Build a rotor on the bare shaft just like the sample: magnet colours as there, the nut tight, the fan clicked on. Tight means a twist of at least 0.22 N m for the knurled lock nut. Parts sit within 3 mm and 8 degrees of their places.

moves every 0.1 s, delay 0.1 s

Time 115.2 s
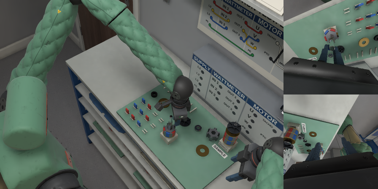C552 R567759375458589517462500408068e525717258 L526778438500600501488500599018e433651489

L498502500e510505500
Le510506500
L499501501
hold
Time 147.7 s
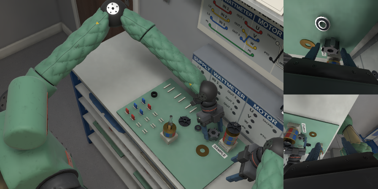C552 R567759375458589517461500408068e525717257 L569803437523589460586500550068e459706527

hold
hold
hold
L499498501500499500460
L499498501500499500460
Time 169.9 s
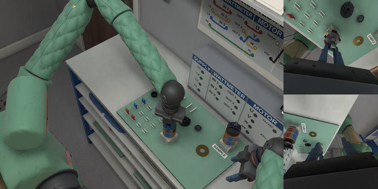C552 R567759375458589517461500408068e525717257 L518777431500600500592500462018e441679523

L498504501
hold
hold
hold
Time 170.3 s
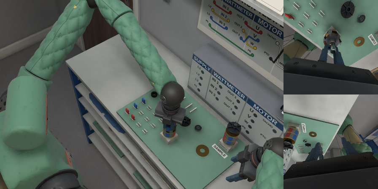C552 R567759375458589517461500408068e525717257 L518779431500600500592500462018e442680524

L499499500500500500510
hold
hold
hold
L497494499
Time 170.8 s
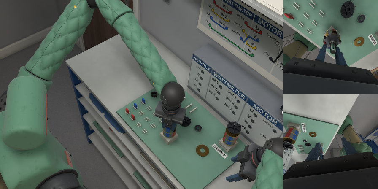C552 R567759375458589517461500408068e525717257 L518779431500600500592500462028e442680524

L495487497500501500500
L488485501500503500500e495498502
L478490511500506500500e487500512
L467498524500510500500e477506526
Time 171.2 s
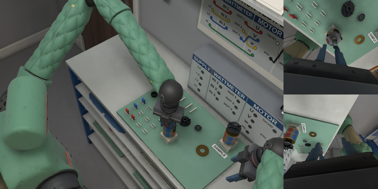C552 R567759375458589517462500408068e525717257 L513775432500600500591500458028e437678526

L457507535500515500500e469514538
L452516541500519500500e465521543
L449522544500521500500e462526545
L453526541500521500500e464528541
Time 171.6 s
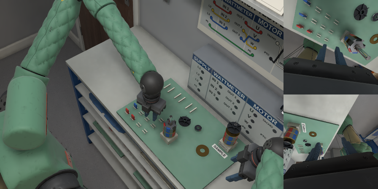C552 R567759375458589517461500408068e525717257 L495781449500600500577500436028e421685544

L457531537500519500500e468530535
L466531529501514501500
L479528518501509501500
L491519507500504500500
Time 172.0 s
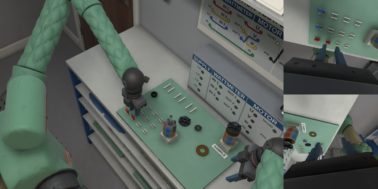C552 R567759375458589517461500408068e525717257 L482792461500600500562500422028e410693555

L497509502
hold
hold
L498505501
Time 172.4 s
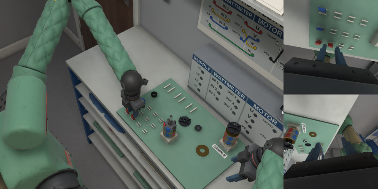C552 R567759375458589517462500408068e525717257 L481796462500600500561500420028e410697557

L498512501
L498513500e511506498
L499508500
hold
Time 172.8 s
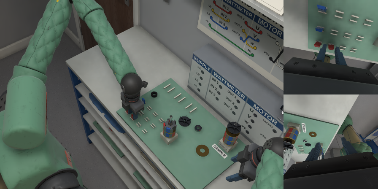C552 R567759375458589517462500408068e525717257 L480800462500600500561500420028e411698557

hold
hold
L499499500
hold
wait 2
